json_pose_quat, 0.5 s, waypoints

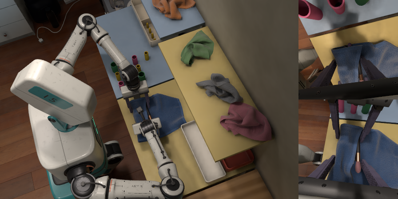R 358 68 22, 4 50 -87, 100 -9 0, 90. L 361 163 20, -1 -21 -98, 100 -9 1, 82. Base. Camera 267 -600 1515, 9 46 -88, 93 -35 -9
{"right": {"position": [0.358, 0.068, 0.022], "rotation": [0.177, -0.713, -0.652, -0.190], "gripper": 0.090}, "left": {"position": [0.361, 0.163, 0.020], "rotation": [0.073, 0.734, 0.671, -0.076], "gripper": 0.082}, "base": [0.000, 0.000, 0.000]}

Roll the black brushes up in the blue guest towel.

{"right": {"position": [0.359, 0.068, 0.022], "gripper": 0.087}, "left": {"rotation": [0.072, 0.734, 0.671, -0.077], "gripper": 0.079}}
